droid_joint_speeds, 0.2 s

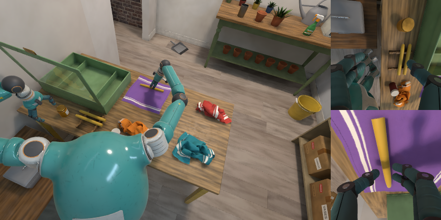R joints 84 56 -45 55 87 -82 -137, 668 -310 51, 15 28 -95, -87 50 1, 24, tips 0 -21 145, 12 21 146, -12 20 147. L joints 118 109 -71 135 -65 88 24, 347 297 233, 12 -7 -99, 86 -49 14, 84, tips 0 52 146, 12 -50 147, -12 -50 147. Torso joints 417. Base. Camera -241 -169 1021, 56 -16 -81, -15 -98 9

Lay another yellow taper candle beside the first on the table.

[0.05, 0.03, -0.03, 0.02, 0.03, -0.04, 0.03, 0.81, 0.000, 0.000, 0.000, 0.000, 0.000, 0.000, 0.000, 0.000, 0.000, 0.00, 0.00, 0.00, 0.00, 0.00, 0.00, 0.00, 0.33, 0.000, 0.000, 0.000, 0.000, 0.000, 0.000, 0.000, 0.000, 0.000, 0.000, 0.000, 0.000, 0.00]
